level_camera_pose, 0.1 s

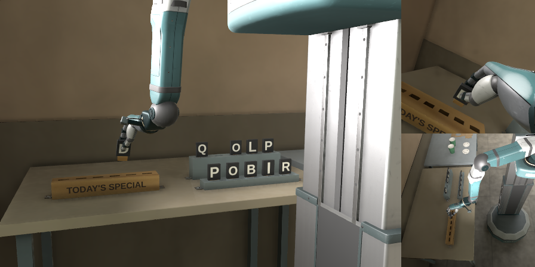R -235 203 1162, -48 82 32, -25 -47 85, 5, tips 15 35 124, 20 55 125, 4 55 125. Base. Camera 1153, 0 14 99, 100 0 0
R441551541452582532475453585005t500500500i500500500m500500500 B500500500

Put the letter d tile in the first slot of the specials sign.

R441551541452582532475453585000t502516494i500490496m500495498 B557500500
